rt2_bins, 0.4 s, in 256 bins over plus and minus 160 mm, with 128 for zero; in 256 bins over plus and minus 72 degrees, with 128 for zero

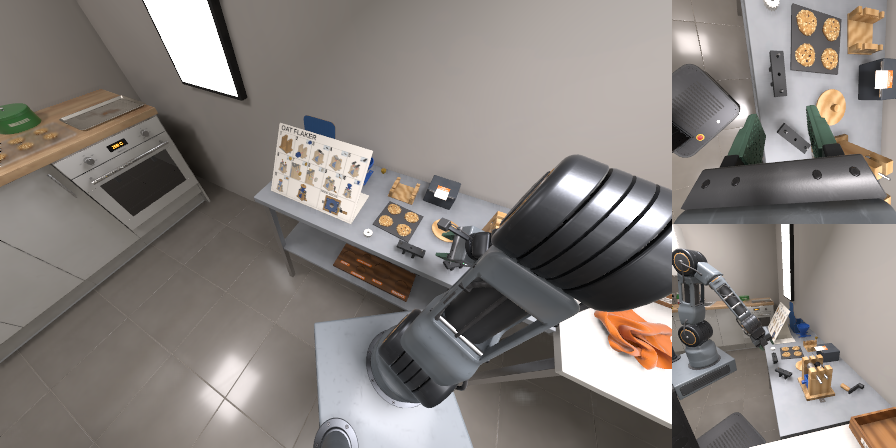R 326 -208 179, 55 18 -82, 78 -47 42, 52. Base. Head -7 52. Camera 13 158 738, 61 -7 -79, -12 -99 0

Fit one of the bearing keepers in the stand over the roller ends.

0 127 128 128 128 128 128 113 108 127 134 128 128
